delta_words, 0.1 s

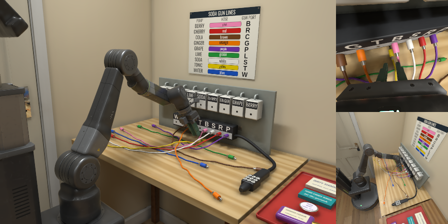R 145 443 1340, 43 90 5, 57 -23 -79, 23. Base. Camera 501, 0 24 97, 100 -1 0

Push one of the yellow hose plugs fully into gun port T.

R right 4 down 11 near 2 tipaway 0 open 1 B500500500
